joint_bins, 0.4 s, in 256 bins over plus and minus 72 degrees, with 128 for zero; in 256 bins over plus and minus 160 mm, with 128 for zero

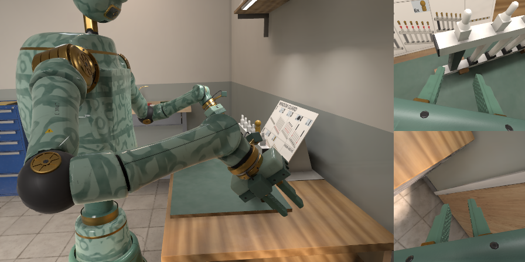R joints 19 59 -20 110 -160 71 121, 524 -388 168, 68 1 -73, 70 -32 65, 28. L joints 17 41 -5 111 80 -87 14, 509 307 174, 58 -34 -74, -50 -86 0, 46. Torso joints 411. Base. Camera 319 -891 455, 4 97 -23, 100 -5 -3

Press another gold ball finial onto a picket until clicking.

128 128 128 128 128 128 128 65 123 123 134 103 128 144 95 107 128 128 128 128
